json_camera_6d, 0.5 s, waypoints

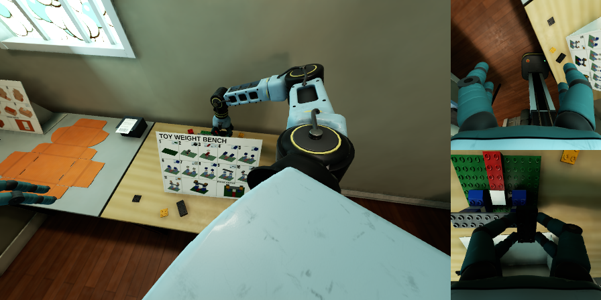R -15 -79 783, 1 59 81, 99 11 -10, 24, tips 19 -19 130, 19 22 131, -19 21 131, -19 -19 130. L -413 133 278, 0 59 81, 62 -64 46, 112, tips 19 66 131, 19 -66 131, -19 -66 131, -19 66 131. Base. Head -52 54. Camera 1486, 0 -59 -81
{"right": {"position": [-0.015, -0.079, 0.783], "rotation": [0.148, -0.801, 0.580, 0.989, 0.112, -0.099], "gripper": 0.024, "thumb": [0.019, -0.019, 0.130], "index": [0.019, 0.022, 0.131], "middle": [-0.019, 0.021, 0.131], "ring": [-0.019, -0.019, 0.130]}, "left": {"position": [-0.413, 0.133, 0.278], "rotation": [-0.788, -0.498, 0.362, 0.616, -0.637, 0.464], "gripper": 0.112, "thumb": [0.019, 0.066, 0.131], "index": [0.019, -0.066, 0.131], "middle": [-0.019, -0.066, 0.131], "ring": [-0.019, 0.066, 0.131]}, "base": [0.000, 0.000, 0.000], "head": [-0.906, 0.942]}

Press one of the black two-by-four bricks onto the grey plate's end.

{"right": {"position": [-0.015, -0.069, 0.795], "rotation": [0.148, -0.801, 0.580, 0.989, 0.112, -0.099], "gripper": 0.010, "thumb": [0.019, 0.008, 0.117], "index": [0.019, -0.022, 0.102], "middle": [-0.019, -0.023, 0.102], "ring": [-0.019, 0.021, 0.104]}, "left": {"position": [-0.413, 0.134, 0.277], "rotation": [-0.788, -0.498, 0.363, 0.616, -0.637, 0.463], "gripper": 0.112, "thumb": [0.019, 0.066, 0.131], "index": [0.019, -0.066, 0.131], "middle": [-0.019, -0.066, 0.131], "ring": [-0.019, 0.066, 0.131]}, "base": [0.000, 0.000, 0.000], "head": [-0.904, 0.941]}
